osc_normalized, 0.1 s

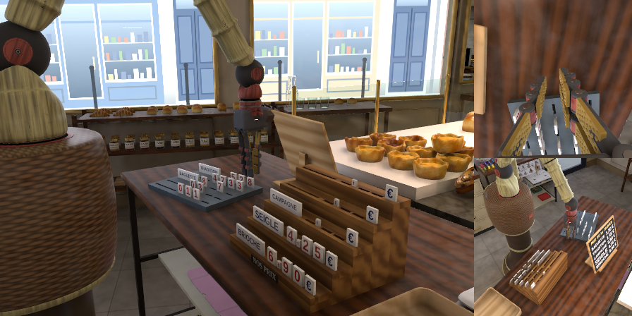R 601 -88 133, 0 -1 -100, -100 -4 0, 21. Base. Camera -116 -1021 473, 56 79 -25, 81 -58 -2

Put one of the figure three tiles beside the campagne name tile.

[0.048, 0.127, -0.044, -0.003, -0.004, 0.014, 0.68, 0.000, 0.000, 0.000]
